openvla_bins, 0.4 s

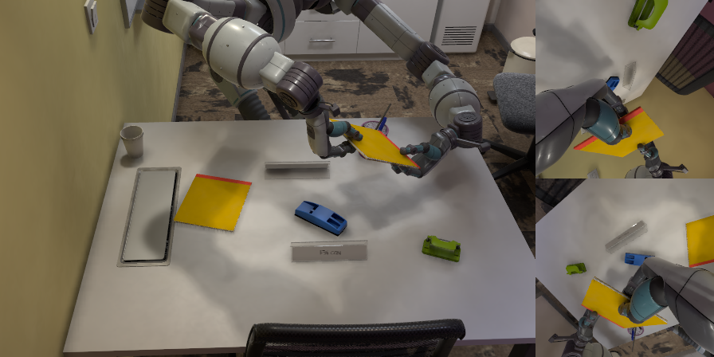R 219 -93 1415, 82 3 58, -36 81 46, 0, tips 21 46 153, 28 65 154, 6 65 154. L 361 -60 1495, -77 -12 -62, 45 -80 -40, 5, tips 22 -45 153, 30 -70 154, 6 -70 155. Camera 1148, 0 -75 -66

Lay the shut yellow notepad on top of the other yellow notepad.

128 128 128 128 128 128 1 128 128 128 128 128 128 128 128 128 128 128 128 128 128 128 36 128 132 128 128 125 128 128 125 128
